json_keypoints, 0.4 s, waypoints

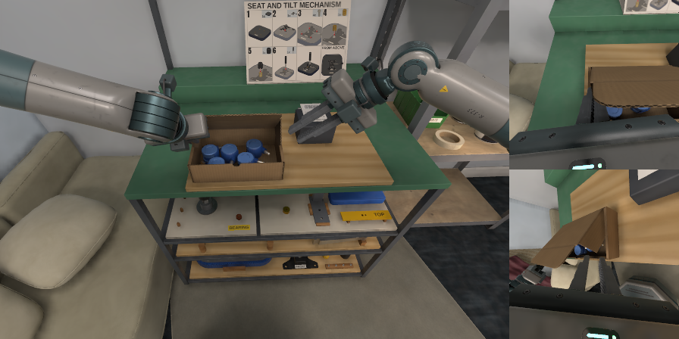R 591 -142 188, 24 64 -72, -21 -69 -69, 23. L 642 134 142, 69 -1 -72, 8 -99 9, 3. Base. Camera 124 -15 550, 69 -3 -72, -5 -100 -1
{"right": {"points": [562.0, -219.7, 275.4, 595.9, -127.7, 203.1, 586.8, -157.3, 173.8]}, "left": {"points": [559.3, 134.8, 229.3, 642.9, 122.3, 143.3, 641.1, 144.7, 141.3]}, "base": [0.0, 0.0, 0.000]}

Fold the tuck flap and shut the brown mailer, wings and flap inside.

{"right": {"points": [586.5, -239.5, 262.8, 604.4, -127.4, 217.7, 588.6, -149.0, 180.7]}, "left": {"points": [560.7, 134.3, 227.1, 643.6, 120.9, 140.4, 641.7, 145.2, 138.3]}, "base": [0.1, -0.4, 0.000]}
